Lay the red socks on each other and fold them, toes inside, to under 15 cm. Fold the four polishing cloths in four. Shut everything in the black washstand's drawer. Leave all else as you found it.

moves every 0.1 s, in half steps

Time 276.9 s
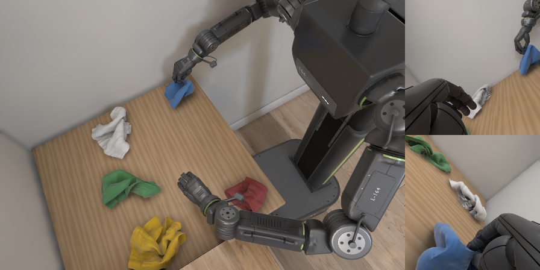C561 R463731438475597494415476453000t506548598i518542603m503554607r489543603l477544592e556682491 L477716319469584544559553439050t512492605i517429606m503429605r489429602l477427592e575687275

R580578548488496493500
R565560537
R552544530
R534526518
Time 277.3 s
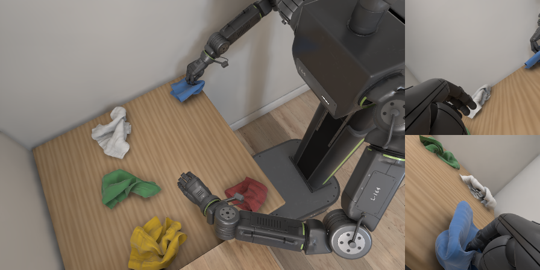C561 R474742444478597488415475453000t506548598i518542603m503554607r489543603l477544592e563677494 L477716319469584544559553439050t512492605i517429606m503429605r489429602l477427592e575687275

R520512510
hold
hold
hold
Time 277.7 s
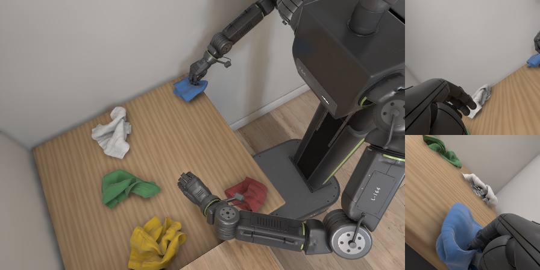C561 R476743446479597488415476453000t506548598i518542603m503554607r489543603l477544592e565676494 L477716319469584544559553439050t512492605i517429606m503429605r489429602l477427592e575687275

hold
R504498500t511520487
R506498500t509511494i499493496m501486494r500501499l499502500
R507498503t507492503i500503501m501493497r500506500l500506500
R509496504t507483506i500506502m501494498r500505500
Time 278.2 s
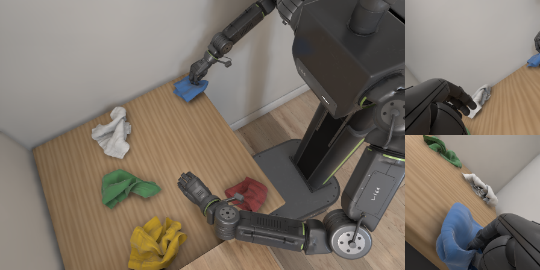C561 R477743446479597488415476453000t506547598i517542603m503554607r489546602l477548592e565675495 L477716319469584544559553439050t512492605i517429606m503429605r489429602l477427592e575687275

R509496504t508475506i500514502m501500497r500511500l500509500
R509496504t509477507i500511503m501496497r500503500l500503500
R509496504t509476503i500515501m500503498r500506500l500507500
R508492501t502494501i500503501m500502500r500502500l500503500
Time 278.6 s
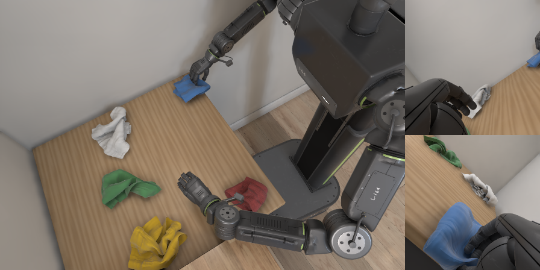C561 R478743447479597488415476453021t515520605i518556606m504552604r489553603l477555592e566675495 L477716319469584544559553439050t512492605i517429606m503429605r489429602l477427592e575687275

R506472496507500494500t499496500i500505500m500508501r500507500l500508500
R502450490515502491500t497502500i500501500m500504501r500504500l500504500
R500432485521502487500t498498499i500504499m500506500r500506500l500506500
R498428484521502487500
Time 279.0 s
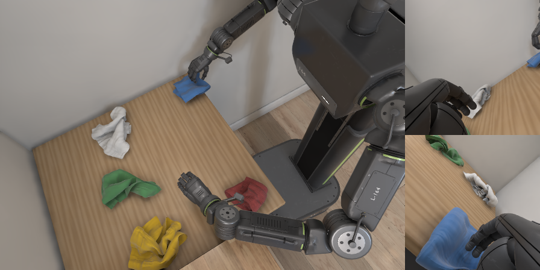C561 R478735445484599495414484452027t513519605i518559605m504559605r489559603l477561592e567674495 L477716319469584544559553439050t512492605i517429606m503429605r489429602l477427592e575687275

R499444487515502489500i500502500m500503500
Rt500499500
hold
hold
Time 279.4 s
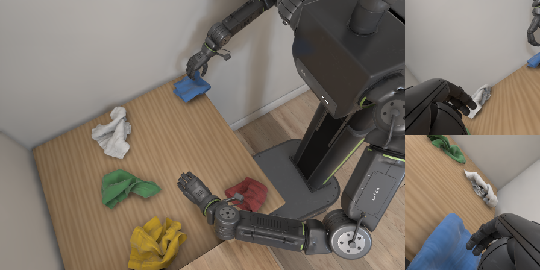C561 R478730444488599501413489452030t513518604i518561605m504561605r489561602l477563592e565673496 L477716319469584544559553439050t512492605i517429606m503429605r489429602l477427592e575687275

R502496501
hold
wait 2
Re512528486
Re526558468
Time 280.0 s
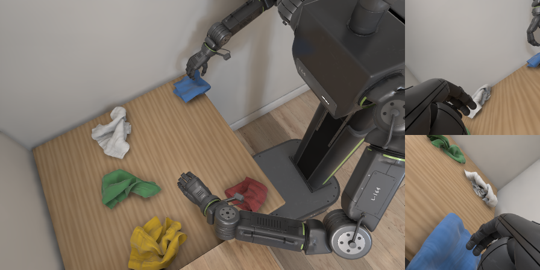C561 R478730444488599501413490452030t513518604i518561605m504561605r489561602l477563592e565674495 L477716319469584544559553439050t512492605i517429606m503429605r489429602l477427592e575687275

Re538580451
Re539592436
Re531584435
hold
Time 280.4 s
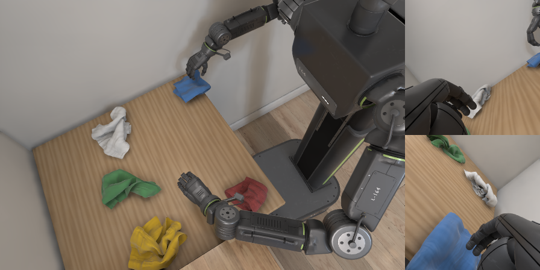C561 R478730444488599501413489452030t513518604i518561605m504561605r489561602l477563592e571687487 L477716319469584544559553439050t512492605i517429606m503429605r489429602l477427592e575687275

hold
hold
hold
hold
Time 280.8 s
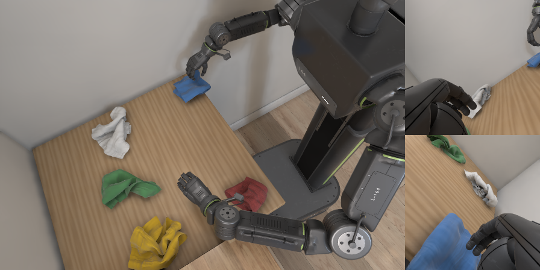C561 R478730444488599501413489451030t513518604i518561605m504561605r489561602l477563592e572690484 L477716319469584544559553439050t512492605i517429606m503429605r489429602l477427592e575687275

R491488464497494501500t500499500i500501500m500501500r500501500l500501500 L511498489497494497500r500501500l500501500
R479480426493490501500t500498500i500502500m500502500r500502500l500502500 L517496479496488494500t500498500i500502500m500502500r500502500l500502500e521480474
R469472396490484502500 L525494471492482492500t501495500
R465468386490482502500t500498500i500502500m500502500r500502500l500502500 L526492468492480492500t500498500m500502500r500502500
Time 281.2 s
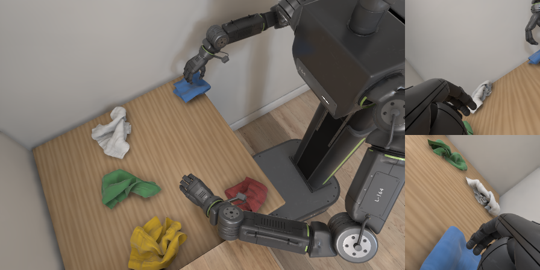C561 R475728435487599497415488448033t513516604i518562605m504562605r489563603l477564592e566692483 L478716317469586540564550441047t512490605i517431606m503431606r489430602l477429592e578685272

R464466383488482504500e417532466 L526492468493480491500t500497500i500502500r500502500l500501500
R465468382488482504500e416534457 L526492469493480491500t501491499i500505499m500504499
R466476373490484504500 L523494475494484493500t500501500i500501500m500501500
R469488366491486507500 L522496483494488493500t500502500
